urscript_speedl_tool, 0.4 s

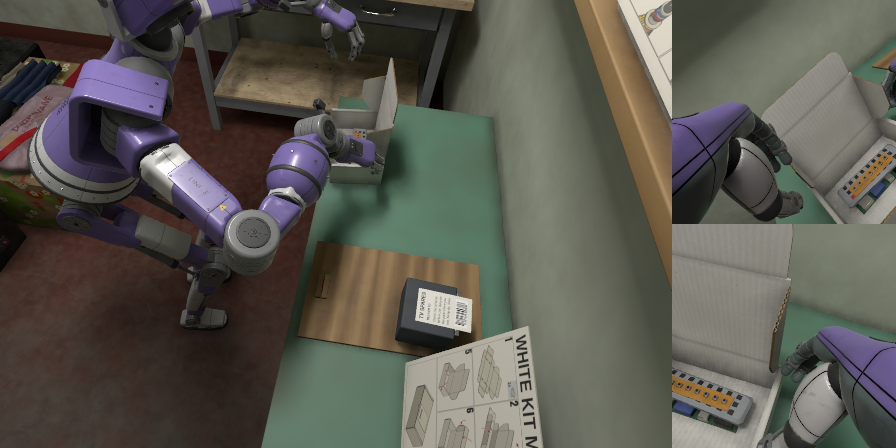R 95 807 780, 0 91 42, 100 2 -3, 71, tips 15 4 125, 21 90 125, 4 91 125, -13 92 122. L 53 666 1017, 18 98 -6, -94 19 28, 31, tips 15 -24 124, 21 -70 125, 4 -70 125, -12 -70 122. Base. Camera 1674, 4 81 58, 100 -5 0

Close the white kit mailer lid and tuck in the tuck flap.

speedl(in_tool([-0.005, 0.001, 0.064, 0.00, 0.00, 0.00]), a=5) # right
rq_move(61) # right
set_thumb([0.000, 0.000, 0.000]) # right
set_index([0.000, 0.000, 0.000]) # right
set_middle([0.000, 0.000, 0.000]) # right
set_ring([0.000, 0.000, 0.000]) # right
speedl(in_tool([0.137, -0.120, -0.055, -0.02, -0.12, -0.59]), a=5) # left
rq_move(172) # left
set_thumb([0.000, 0.000, 0.000]) # left
set_index([0.000, 0.000, 0.000]) # left
set_middle([0.000, 0.000, 0.000]) # left
set_ring([0.000, 0.000, 0.000]) # left
set_base([0.000, 0.000, 0.000])
